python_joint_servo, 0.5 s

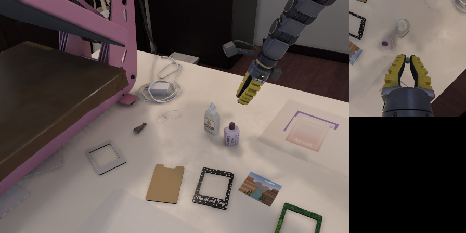R joints 0 20 0 19 36 14 86, 519 87 101, 16 39 -91, 91 -41 -1, 5. Camera 15 448 536, 73 -26 -63, -38 -92 -7
arm.servo_j([0.007, 0.350, 0.000, 0.328, 0.637, 0.237, 1.508])
arm.gripper.move(0.005)

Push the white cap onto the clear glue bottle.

arm.servo_j([-0.046, 0.319, -0.085, 0.330, 0.685, 0.224, 1.823])
arm.gripper.move(0.000)
